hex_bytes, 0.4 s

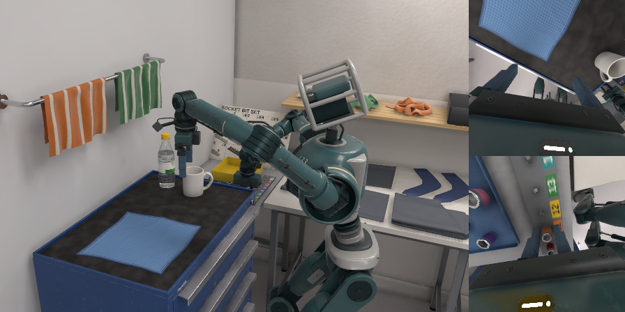R 73 943 1842, 0 100 0, 93 0 -36, 29. L -139 588 1370, 0 100 0, 7 0 100, 110. Base. Camera 973, 1 37 93, 100 -2 0

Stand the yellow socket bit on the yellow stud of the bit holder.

8137C566E800800800BD2800800800800800800000800800800
